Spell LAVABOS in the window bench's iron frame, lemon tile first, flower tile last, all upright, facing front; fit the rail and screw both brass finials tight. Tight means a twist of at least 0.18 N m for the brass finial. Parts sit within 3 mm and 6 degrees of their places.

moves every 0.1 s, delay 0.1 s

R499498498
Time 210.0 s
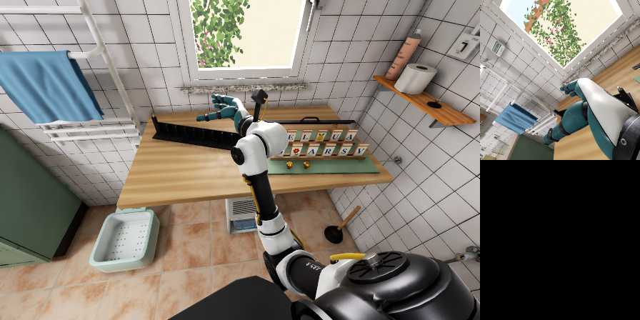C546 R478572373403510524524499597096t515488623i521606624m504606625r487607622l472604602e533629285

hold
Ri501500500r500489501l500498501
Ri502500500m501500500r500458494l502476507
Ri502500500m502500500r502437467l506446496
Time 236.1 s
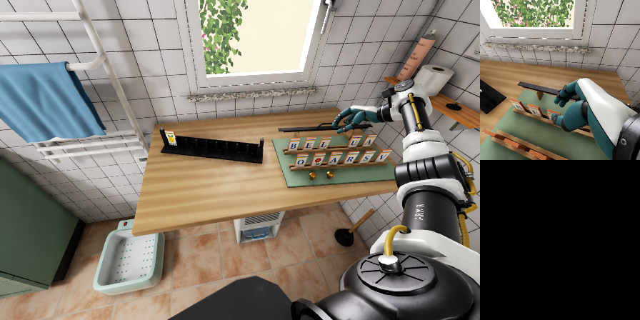C546 R598607401439579493489500599020t515529624i524564625m507564625r490540566l479539560e597572308

hold
hold
R492509500
R486520503
R485527503
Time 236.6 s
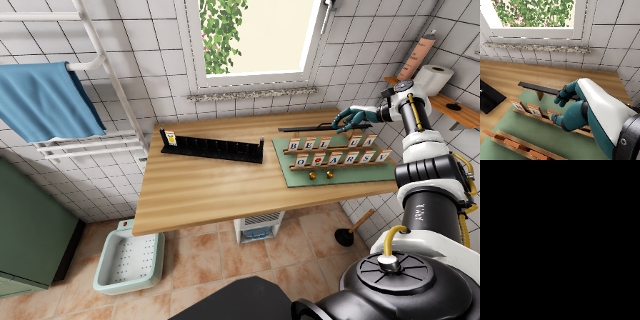C546 R597610402439579493489500599020t515529624i524564625m507564625r490540566l479539560e596574308

R490525502500501500500t500504500i500496500m500495500
R495522499
R497520497t500504500i500496500m500495500
R498513497t500503500i500495500m500495500
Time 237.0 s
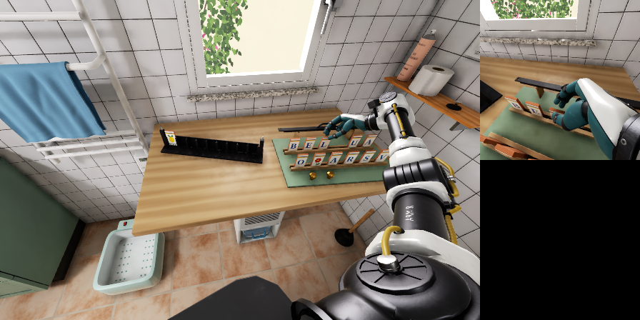C546 R594620403439579494489500599013t515533624i524561625m507560625r490540566l479539560e593578309

R498505497t500503500m500495500
Rt500503500i500495500m500495500
Rt500503500i500495500m500494500
Rt500499500i500495500m499499499
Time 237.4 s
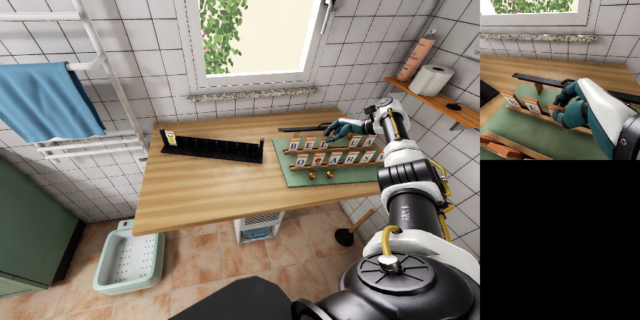C546 R594623403439579494489500599005t515535624i524556625m507555626r490540566l479539560e592578310

Rt500502500i500499500m499498499
Rt501509498i499498499m499496498r500500498l500500499
R498486497t501515495i499497497m500494497r500500497l500500497
R498464497t501515494i498494497m500493496r500500497l501500497
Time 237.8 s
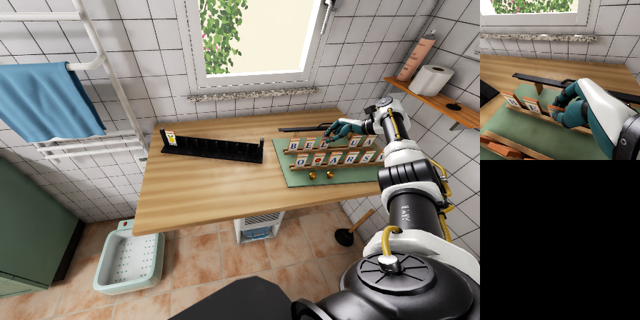C546 R594623403439579494489500599003t515536625i524554626m506554626r490540565l479539559e593578310

R498445497t501515495i498493497m499492496r500500497
R498437496t501514496r500500497l501501497
R489444496t501513496r500500497
R474454497500501500500r500500497l500500498
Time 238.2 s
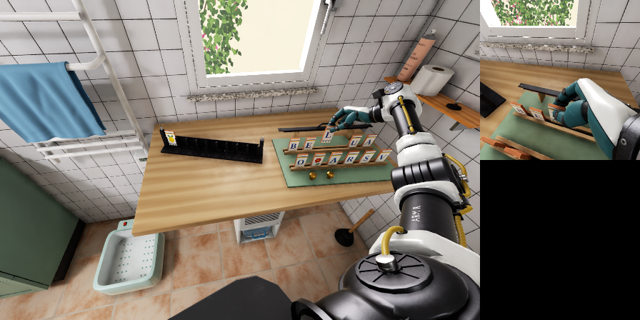C546 R594604403439579494490500599002t515537624i523554625m506554625r490540561l479540555e598572307

R457470497500502500500t501514495r500501497l500500498
R446485496
R440495496500502501500
R439498497500502501500m500492497r500501498l500501499
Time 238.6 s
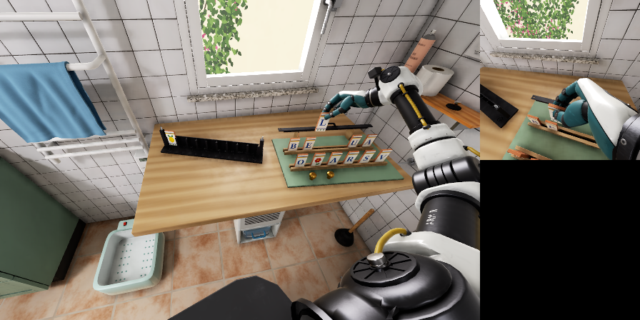C546 R577594403439579495492500600002t515537624i523554625m505554625r490541558l479540553e605569300

R440498497500503501500
R440499497500503500500
R440499497500503500500r499501499l500501499
R439498498
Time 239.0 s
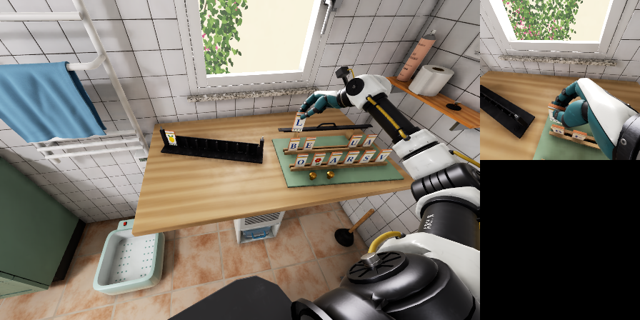C546 R555594402439579497495500600002t515537624i523554625m506553626r490541557l478541552e600578302

R440498498501502501500
R439498498500503501500
R441498498500503500500
R440498498500503500500
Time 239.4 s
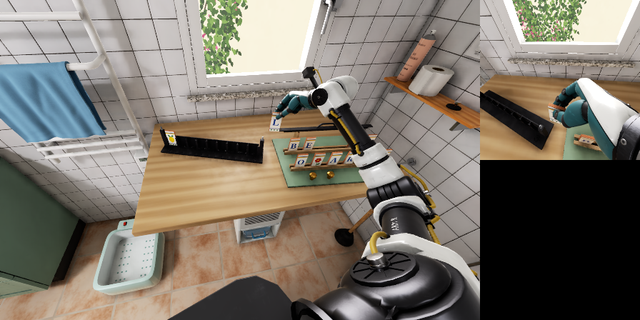C546 R532594401438579499499500600002t515537624i523554625m506553626r490542556l478542551e582595309

R440499498
R440498498500502500500
R440498497500502500500
R440498497500503500500
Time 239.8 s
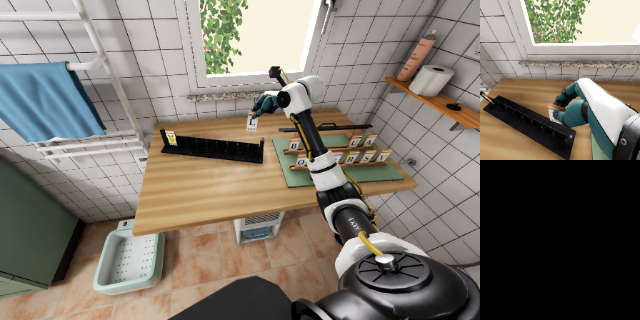C546 R509594401438578501502500600002t515537624i523554625m506553626r490542556l478542551e555605313

R440498497501503500500t500514495i499493498r500501499
R440498498501503500500
R440499498500503499500
R440498497
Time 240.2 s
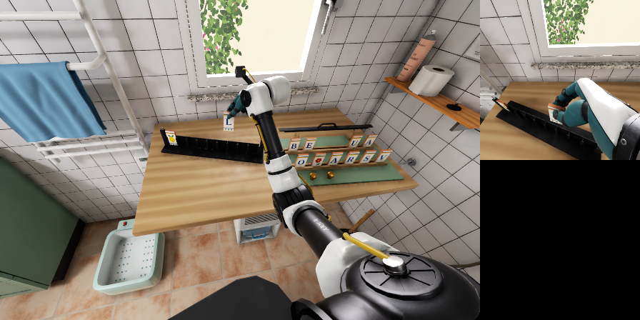C546 R487594400438578503505500600002t515537624i523554626m506554626r490543556l478542551e528607313

R440498497500502500500
R440498497501503500500
R440498498501503500500
R440498497500503500500
